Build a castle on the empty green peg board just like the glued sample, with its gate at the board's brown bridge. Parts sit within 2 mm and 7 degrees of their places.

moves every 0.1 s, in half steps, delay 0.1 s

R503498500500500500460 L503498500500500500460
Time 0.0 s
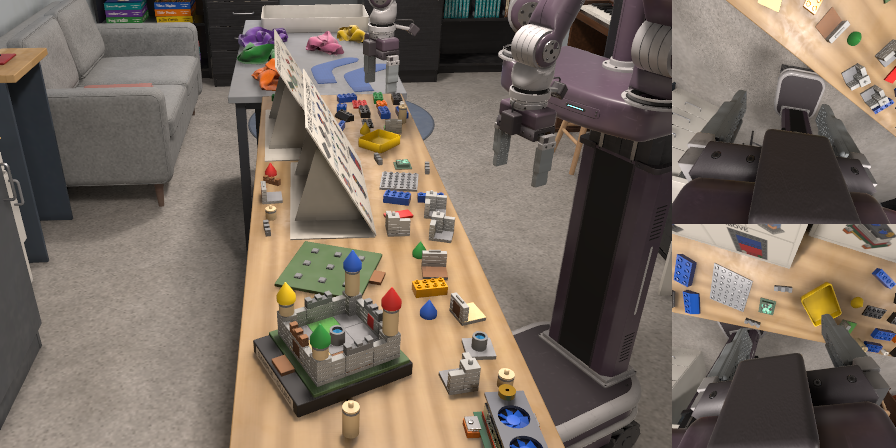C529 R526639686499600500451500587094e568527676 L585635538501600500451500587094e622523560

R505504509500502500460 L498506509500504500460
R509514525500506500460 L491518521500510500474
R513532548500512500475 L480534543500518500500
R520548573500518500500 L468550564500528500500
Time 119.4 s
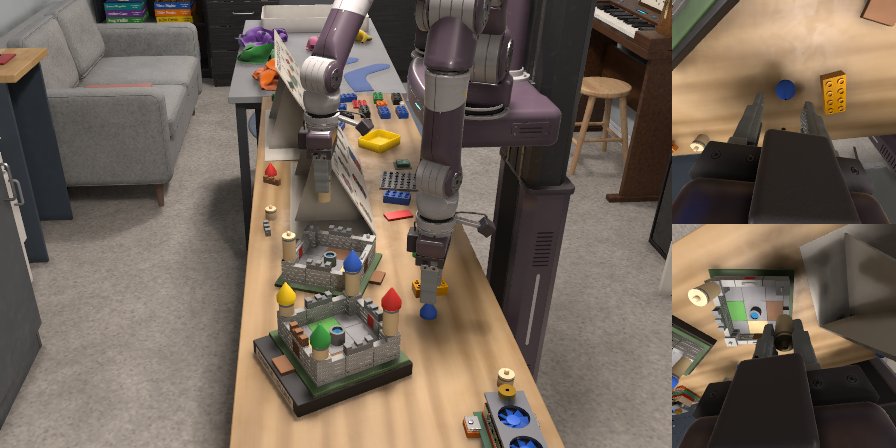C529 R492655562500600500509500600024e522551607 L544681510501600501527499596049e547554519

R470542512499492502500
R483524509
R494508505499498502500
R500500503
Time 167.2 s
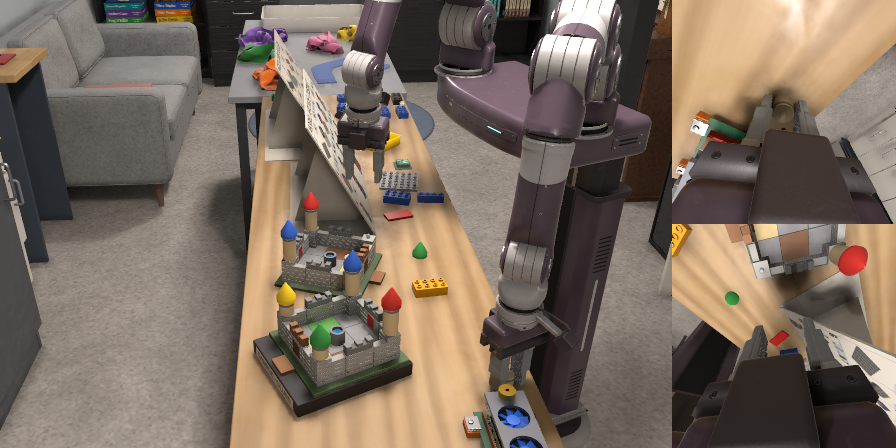C529 R514649572503599510404500529050e537534596 L571692462500600501587500549031e580568483

R504488619
R505506625500500500500
R505514628
R507516626
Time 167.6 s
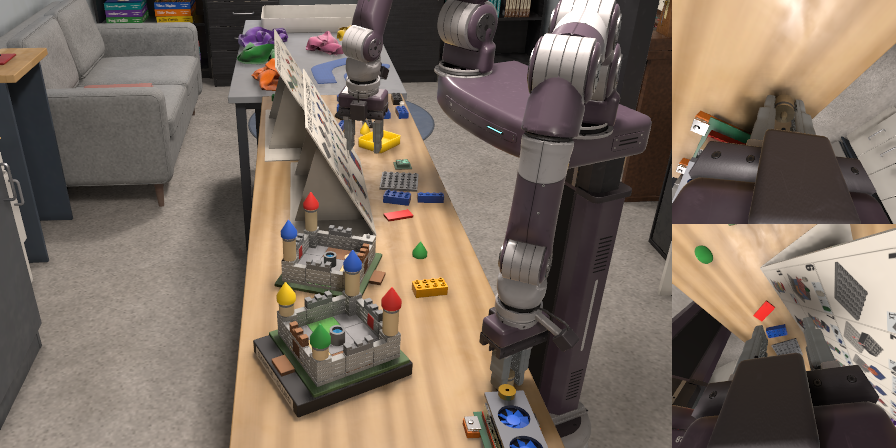C529 R514645597503600509404500529050e538526611 L571692463501600500587499549024e580568483

R505518625502498501500
R505518625
R505518625500500500500
R503518624
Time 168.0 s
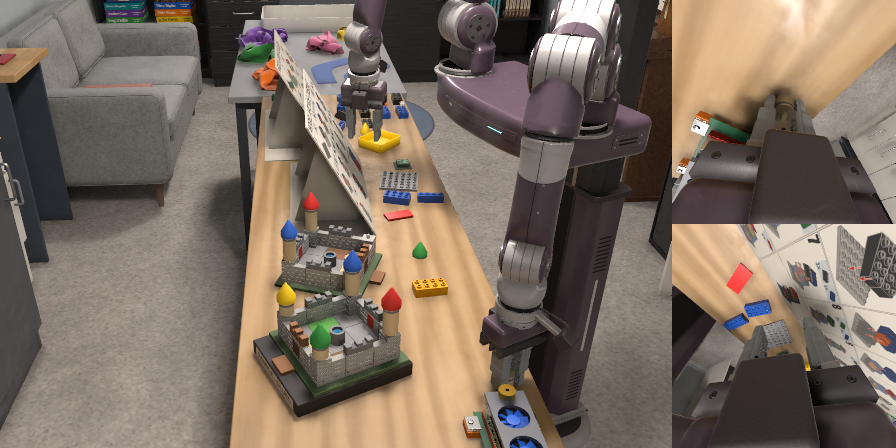C529 R515649623502600508404500528050e534526625 L571692463501600500587499549024e580568483

R503518624502500501500
R503518624502500501500
R503516624502500501500
R502516625502500501500
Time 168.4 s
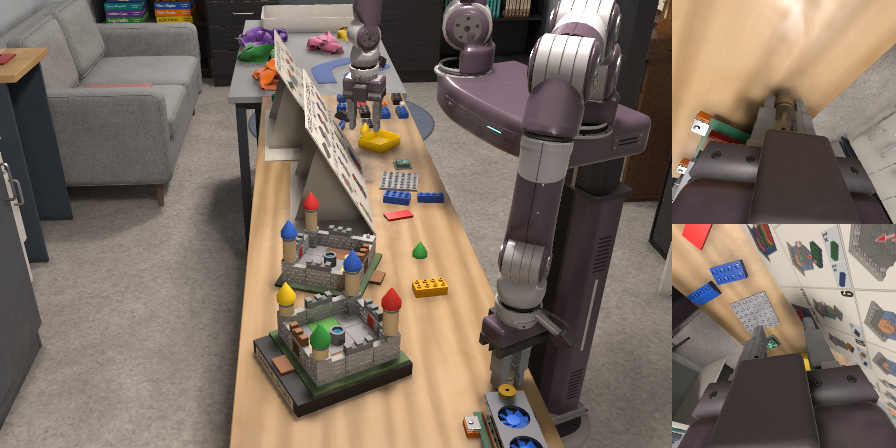C529 R515654650502600507404500529050e530529643 L571692463501600500587499549024e580568483

R501516624502500501500
R501518627502498501500
R501520627502498501500
R502524625500500503500
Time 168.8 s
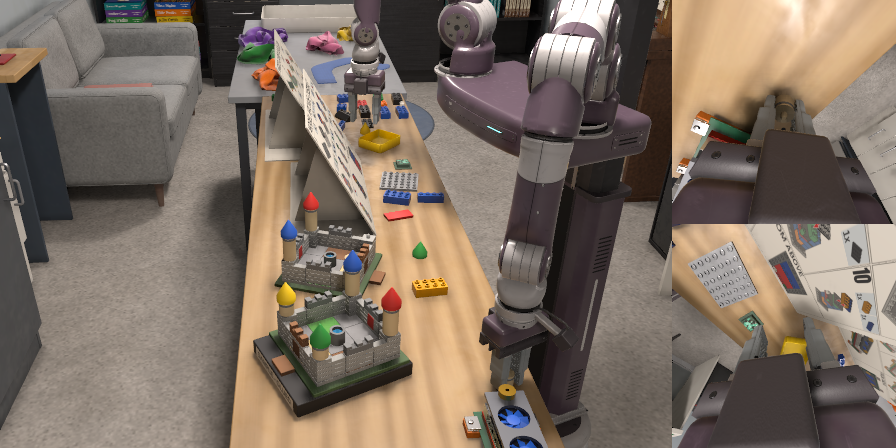C529 R516658676501600505404500528050e528533665 L570692463501600500587499549024e580568483

R502530625
R501534624499500502500
R501536624498500503500
R502538622496500505500
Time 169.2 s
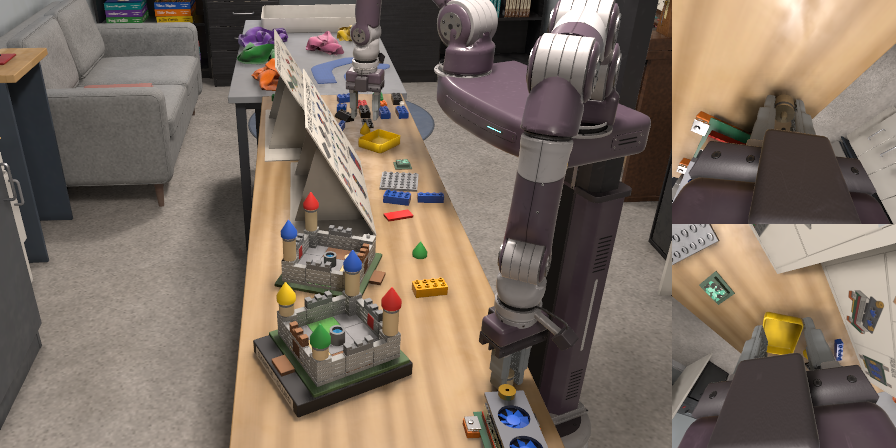C529 R517665701500600504404499528050e529541685 L570692463501600500587499549024e580568483

R506540620
R508538614
R508534605
R507528586501500498500
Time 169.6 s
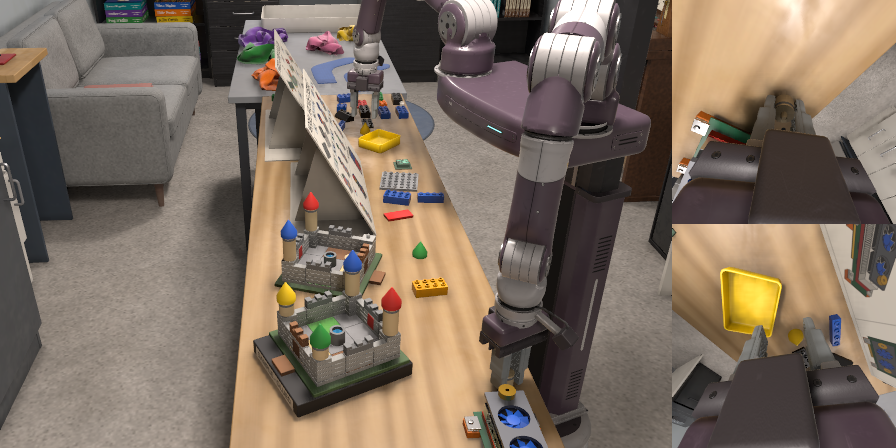C529 R517674727498600501404498528050e535555699 L571692463501600500587499549024e580568483

R506520560 L501500498
R505512536
R502504517502500501500
hold
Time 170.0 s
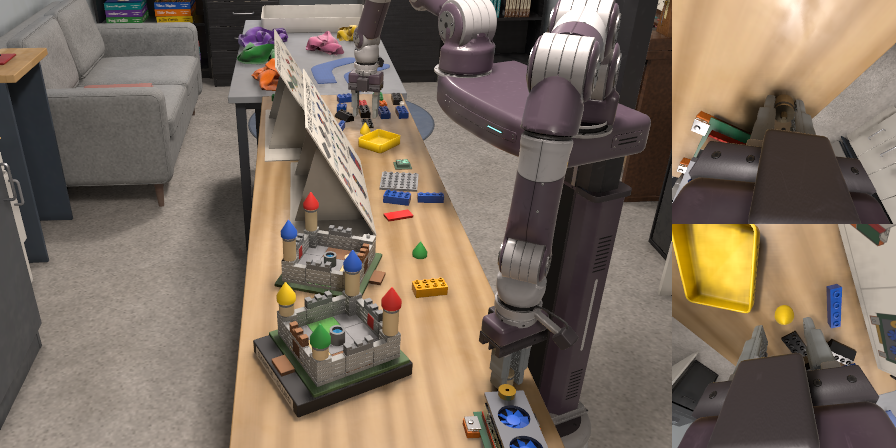C529 R518678740499600500404499528050e537565704 L570692463501600500587499549024e580568483

hold
hold
hold
R501500498
R501500496 L501500498
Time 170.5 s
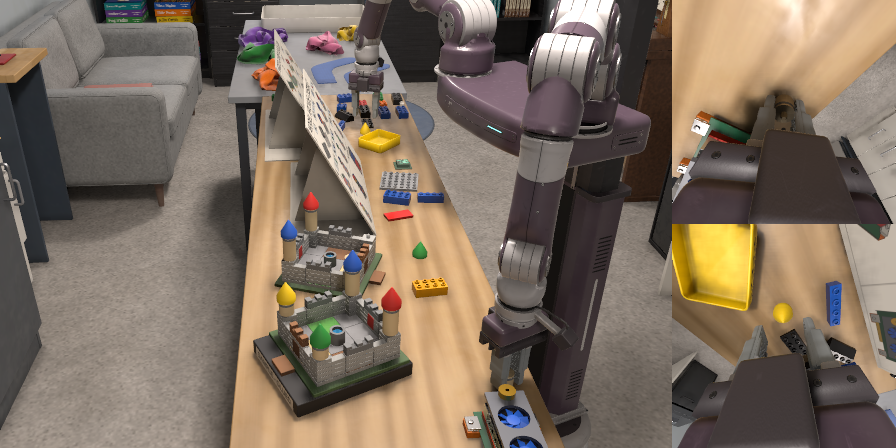C529 R518679741499600501404499528050e537565704 L570692463501600500587499549024e580568483

hold
hold
L501500498
hold
R503504500500500500496 L501492498
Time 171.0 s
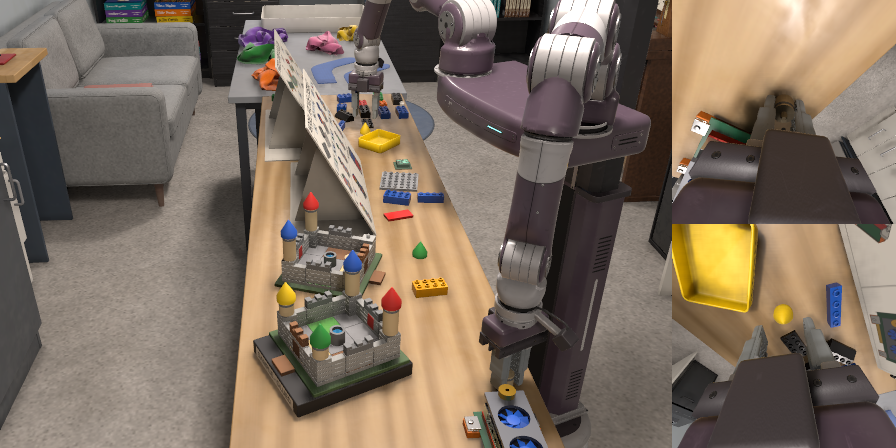C529 R518679741499600501404499528050e537565704 L570692463501600500587499549024e580569483

R503520500 L503474500
R503536500500498500500 L502450501500502500500
R503546500 L500424503
R500544500500500500492 L495414509
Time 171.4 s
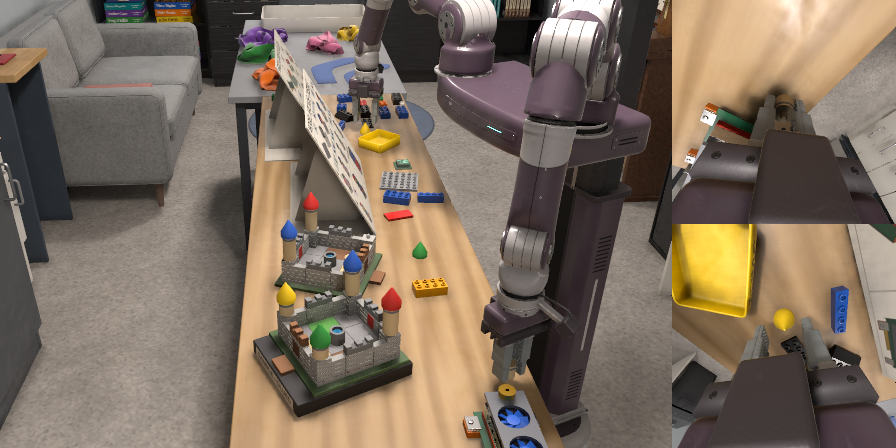C529 R518684741499600500404499527046e537569705 L570685463500600500588500548024e580564484

R500534500 L489432524
R501520498 L476458545
L458480571
L447492593502500501500
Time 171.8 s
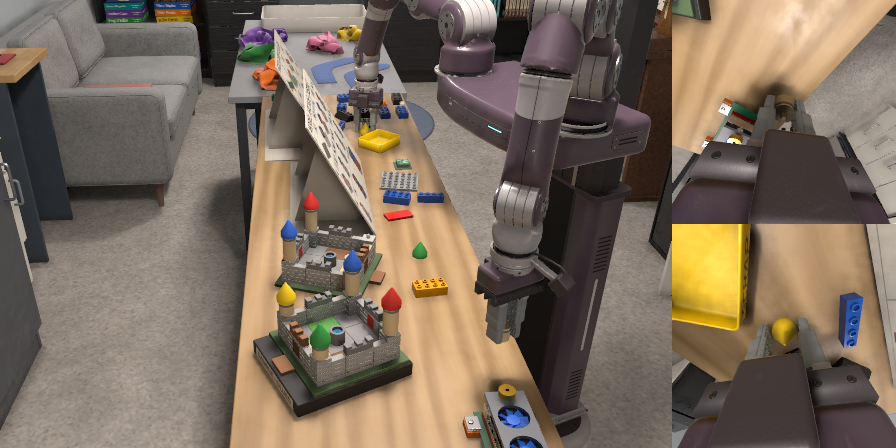C529 R518691741499600500404499527038e536576706 L567672470501600499588500548024e580550491

L442498602
R502500501500500500462 L441498603
L442498605
L442498605
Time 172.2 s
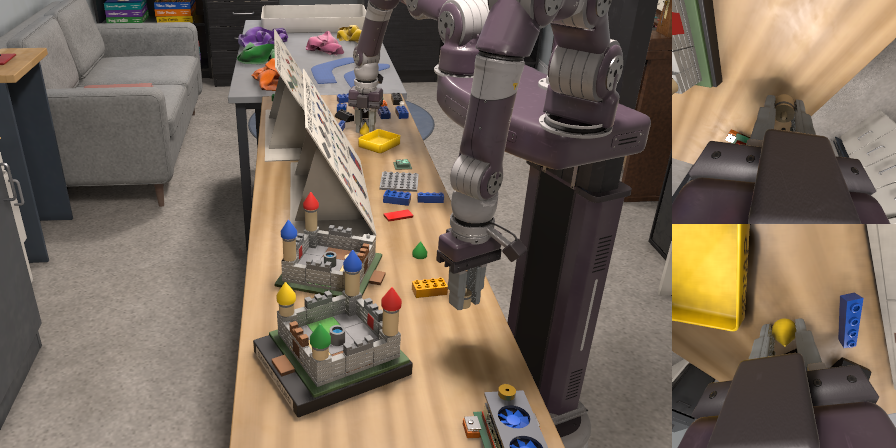C529 R518691741499600500404499527031e536576706 L554671491501600499588500548024e569547503

L442500605
L441498606503502502500
L443498607
R501498498 L444498606
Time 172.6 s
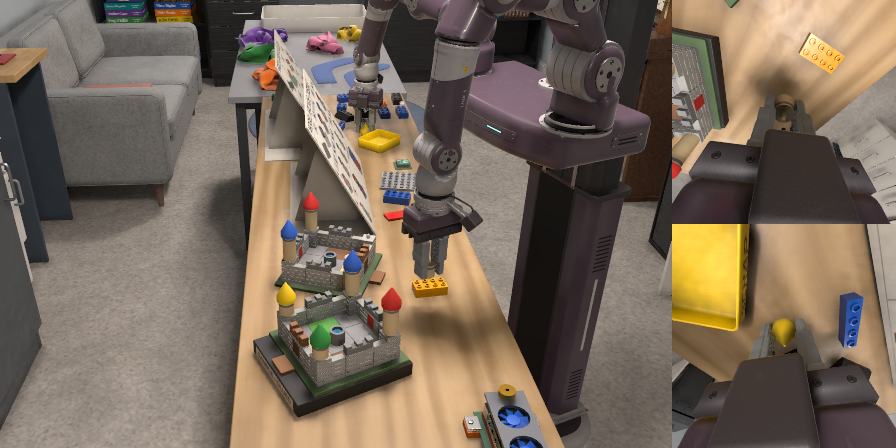C529 R518691741499600500404499527031e536576706 L542671513501600499588500547024e558546519

L442498605503500500500
L441496606
L441496606
L445498601
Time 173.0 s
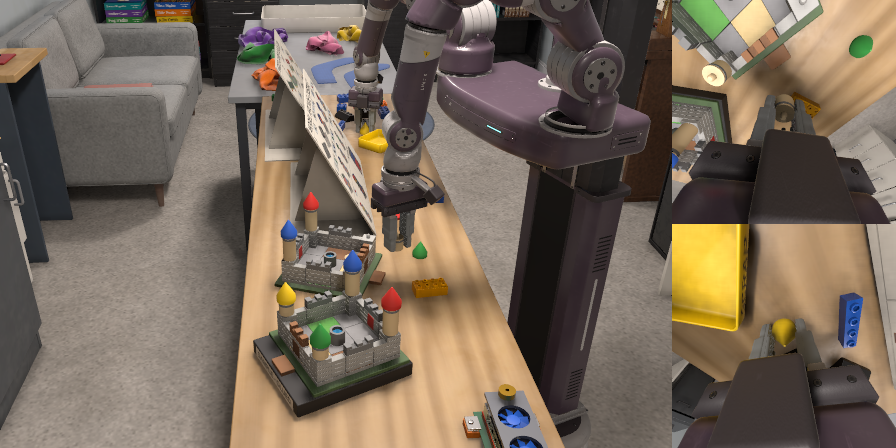C529 R518691741499600500404499527031e536576706 L529670535501600499588499547024e550546537

L452498589
L462498572
L474496550502502501500
L484498531
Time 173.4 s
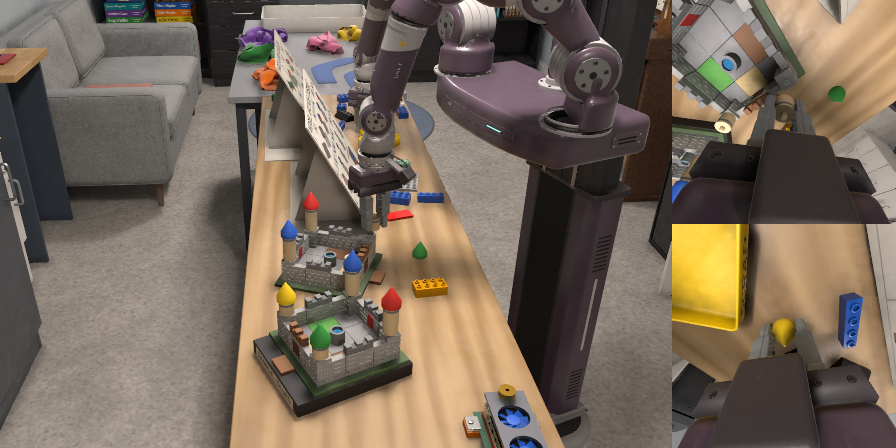C529 R518691741499600500404499527031e536576706 L519670552501600499588499547024e547548551

hold
hold
hold
L503510500502498501500
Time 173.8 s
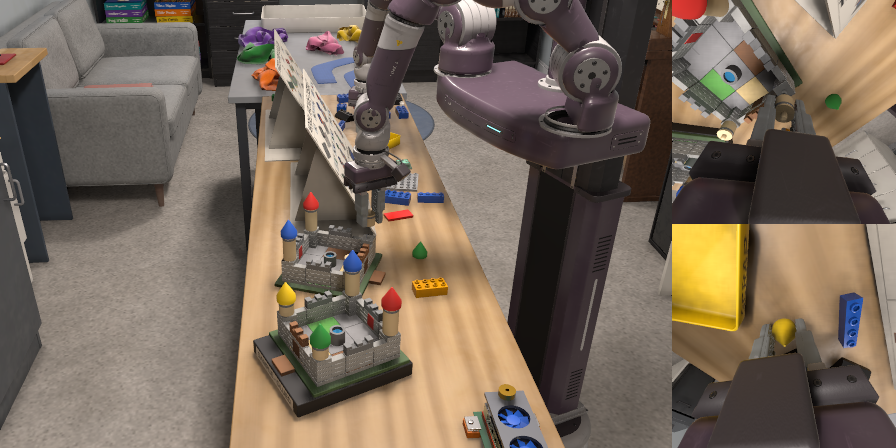C529 R518691741499600500404499527031e536576706 L518670555501600499589499547024e546549553

L503520500503498502500
L501524498
L501520498500500503500
L501516498
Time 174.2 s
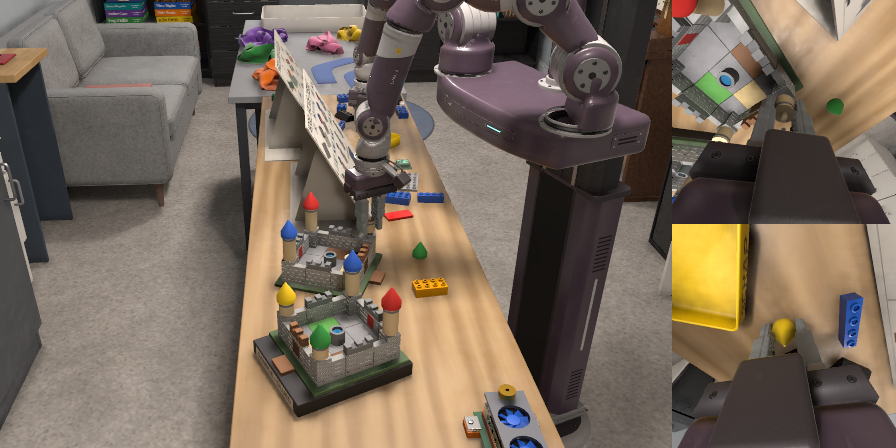C529 R518691741499600500404499527031e536576706 L518674555500600501588500547024e545551553

L500514500
L501510498
L503510500
L503510500
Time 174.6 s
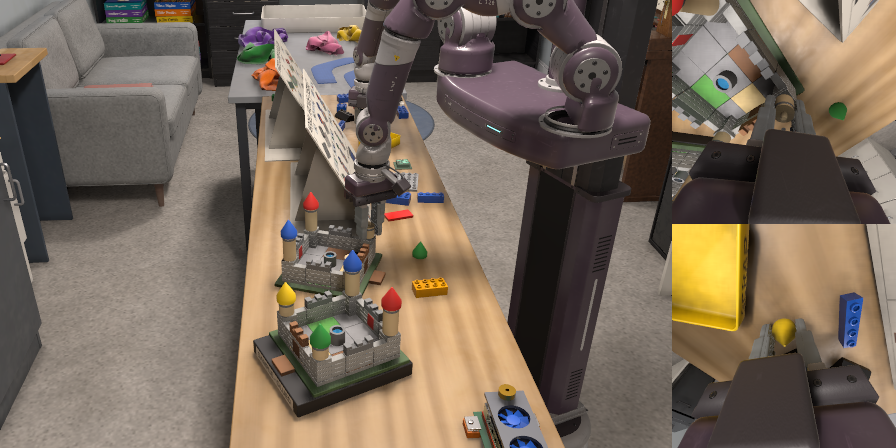C529 R518691741499600500404499527031e536576706 L518677555499600500588500547024e544554553

L501508498
hold
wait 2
L501500498
hold
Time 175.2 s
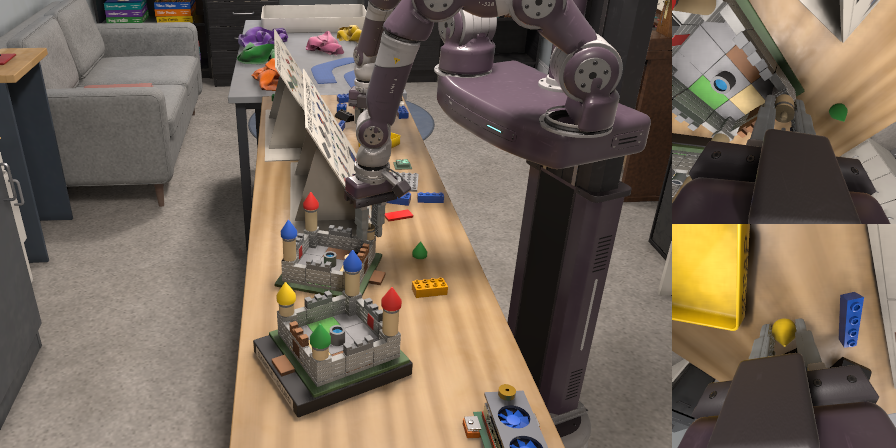C529 R518691741499600500404499527031e536576706 L518678555500600500588500547024e543555553

hold
hold
L501498498
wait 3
L503498500500500500513
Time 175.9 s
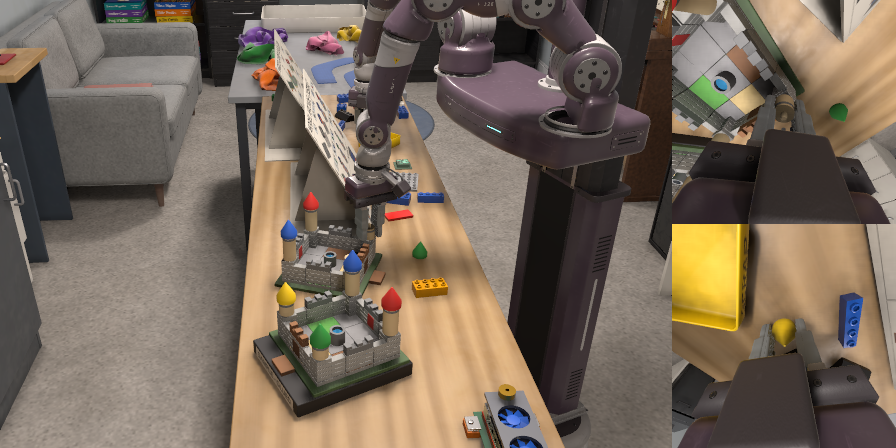C529 R518691741499600500404499527031e536576706 L518678555499600500588500547024e543555553

hold
L501500498
L501500498
R501492498 L501494498
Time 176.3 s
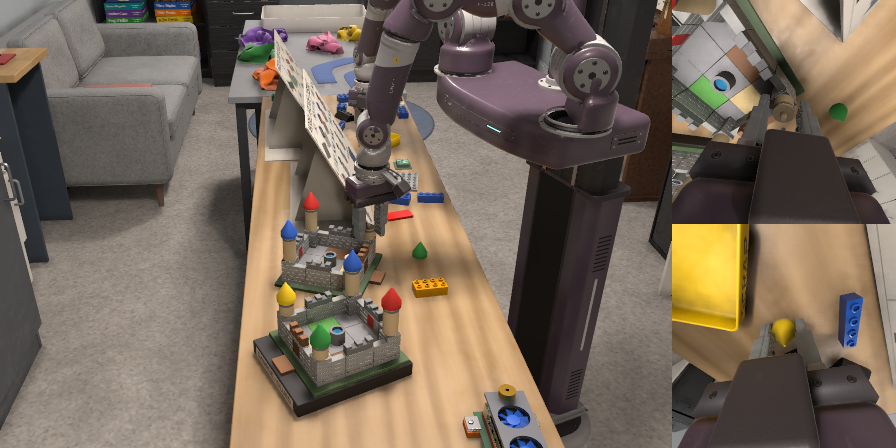C529 R518691741499600500404499527031e536576706 L518678555500600500588500547037e543555553

R503476500 L502478501
R503452500 L504458501502500501513
R502426497 L512438501
R503412487 L523432503
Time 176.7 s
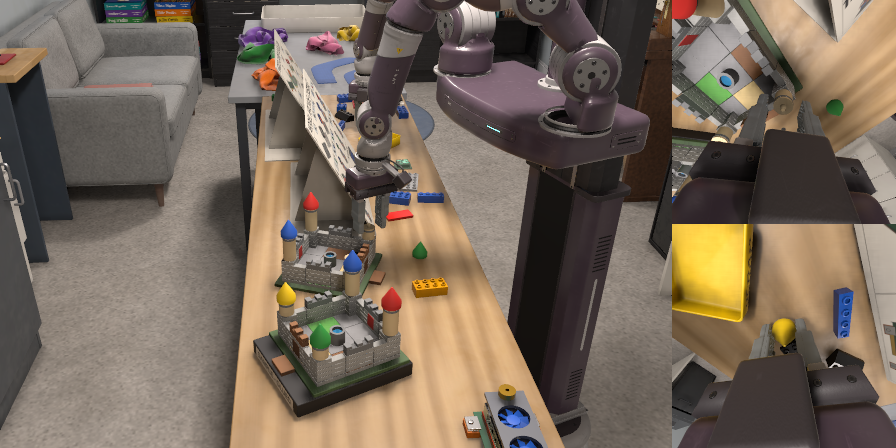C529 R518684741499600501404499527031e537571705 L518672556499600501588501547050e545551553

R500428460 L547454508500498497500
R498450430 L569488515500498497500
R496466404 L581528519
R495472385 L584558519501498498500
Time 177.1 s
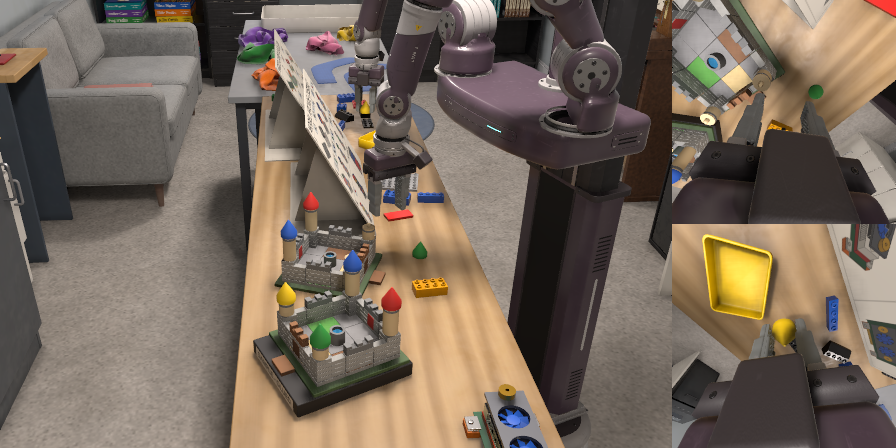C529 R518671730499600501404499527031e536555700 L529665558499600500588501548050e552541555

R494474377 L575566514
R494474377 L561558512
R495474378 L544542509
R497474376 L528526506
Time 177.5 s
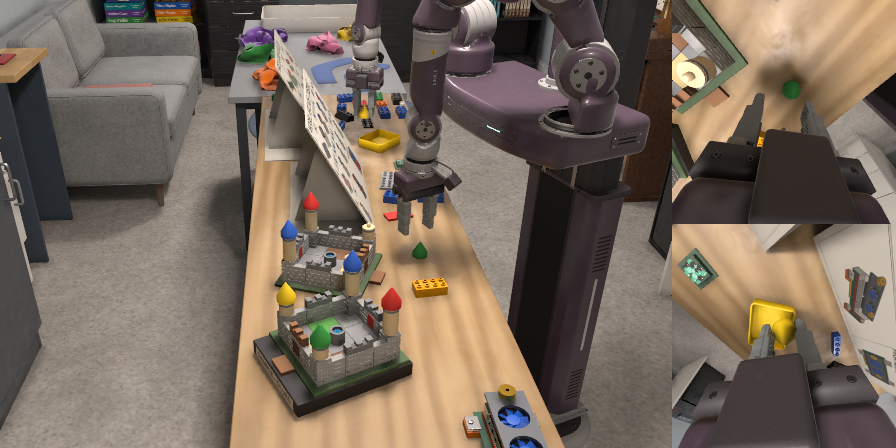C529 R516666705499600501404499527031e531543689 L543678562500600500587500549050e553550559

R497476376 L513512503
R495476378
R494476380498500499500
R497474379
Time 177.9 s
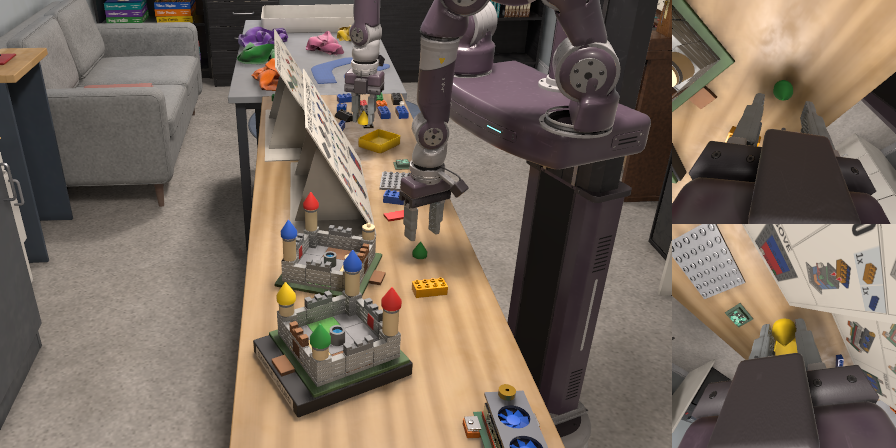C529 R515661679499600501404499527031e525536674 L546681562500600501587500549050e557554560

R496472381 L501498498500498500500
R493470381
R493470381 L503498500500500500500
R493470381
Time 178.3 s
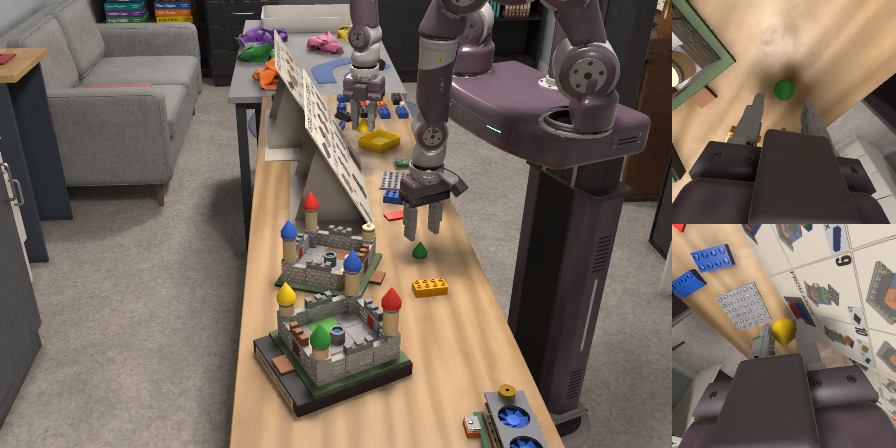C529 R515656653500600502404499527031e520530653 L546681562500600500587500550050e556554560

R493470381
R491470380
R490466379
R490466379498502499500
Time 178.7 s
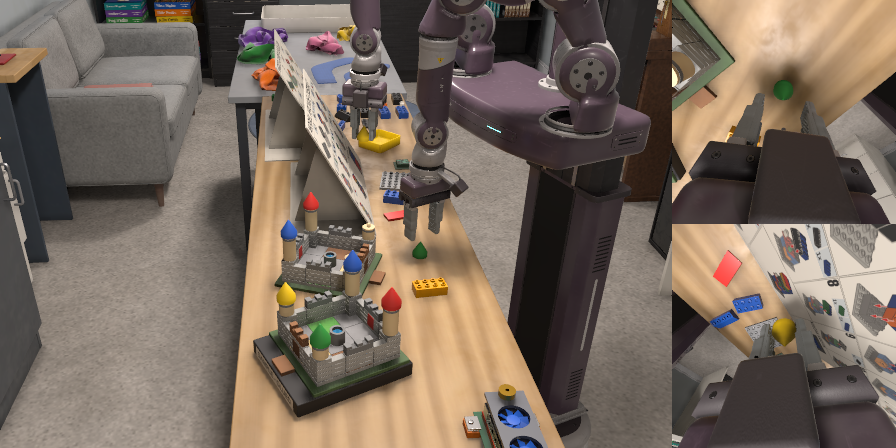C529 R514652627499600500404499528031e521526630 L546681562500600500587500549050e556554560

R490466381
R493470388
R500480412
R501488440
